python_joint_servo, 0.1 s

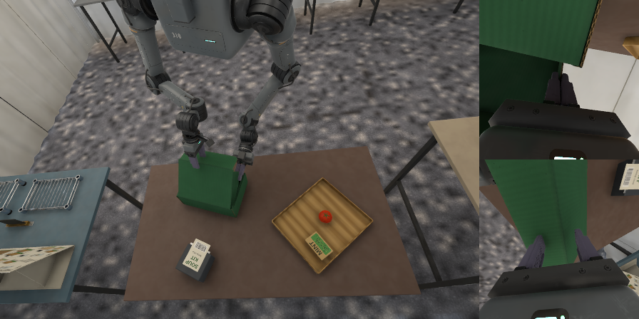R joints 8 11 -71 105 65 -90 87, 308 5 256, 22 5 -97, 96 17 22, 59. L joints -31 2 -31 73 45 28 21, 275 162 145, 95 15 -26, -16 99 -3, 6. Torso joints 750. Base. Camera 656 518 1107, -41 -34 -84, -44 89 -14
right.servo_j([0.134, 0.201, -1.241, 1.838, 1.127, -1.570, 1.518])
right.gripper.move(0.059)
left.servo_j([-0.537, 0.031, -0.538, 1.267, 0.782, 0.486, 0.365])
left.gripper.move(0.006)
torso.move(0.750)
base.move(0.000, 0.000, 0.000)

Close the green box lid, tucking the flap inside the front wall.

right.servo_j([0.013, 0.119, -1.082, 1.764, 1.050, -1.443, 1.428])
right.gripper.move(0.046)
left.servo_j([-0.541, 0.037, -0.541, 1.279, 0.779, 0.477, 0.361])
left.gripper.move(0.005)
